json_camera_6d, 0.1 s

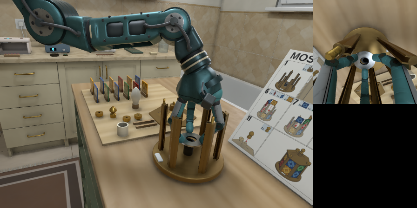R 84 71 490, -7 92 39, -86 -25 45, 41, tips 0 -28 152, 26 15 152, -25 15 152. Base. Camera 324, 7 -92 -39
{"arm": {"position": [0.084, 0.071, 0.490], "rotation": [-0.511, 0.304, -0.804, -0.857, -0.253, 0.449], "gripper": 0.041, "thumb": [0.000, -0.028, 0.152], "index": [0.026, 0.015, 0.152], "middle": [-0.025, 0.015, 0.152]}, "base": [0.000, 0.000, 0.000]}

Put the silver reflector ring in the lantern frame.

{"arm": {"position": [0.082, 0.070, 0.490], "rotation": [-0.518, 0.302, -0.800, -0.853, -0.256, 0.456], "gripper": 0.026, "thumb": [0.000, -0.008, 0.143], "index": [0.000, 0.000, 0.138], "middle": [0.001, 0.000, 0.138]}, "base": [0.000, 0.000, 0.000]}
